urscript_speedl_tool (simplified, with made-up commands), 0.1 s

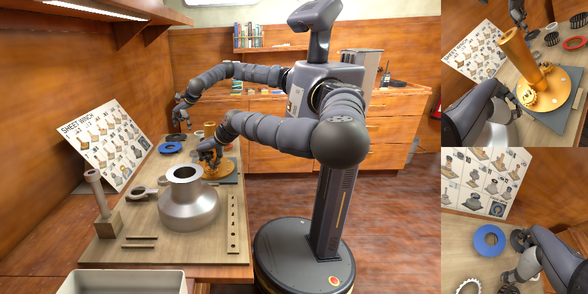R -203 376 1039, 0 100 0, -83 0 56, 53, tips 15 0 124, 15 93 126, 7 44 74, -10 41 66, -21 39 59. L -46 406 713, -1 100 8, 81 6 -58, 2, tips 16 -35 125, 16 -60 126, 7 -44 67, -10 -42 59, -22 -40 54. Base. Camera 510, -2 43 90, 100 4 0

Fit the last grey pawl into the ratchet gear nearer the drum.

right: speedl(in_tool([0.000, 0.000, 0.000, 0.00, 0.00, 0.00]), a=5)
right: rq_move(112)
right: set_thumb([0.000, 0.000, 0.000])
right: set_index([0.000, 0.000, 0.000])
right: set_middle([0.000, 0.000, 0.000])
right: set_ring([0.000, 0.000, 0.000])
right: set_little([0.000, 0.000, 0.000])
left: speedl(in_tool([0.047, -0.061, 0.024, 0.02, 0.08, -0.62]), a=5)
left: rq_move(255)
left: set_thumb([0.000, 0.000, 0.000])
left: set_index([0.000, 0.000, 0.000])
left: set_middle([0.000, 0.000, 0.000])
left: set_ring([0.000, 0.000, 0.000])
left: set_little([0.000, 0.000, 0.000])
set_base([0.000, 0.000, 0.00])
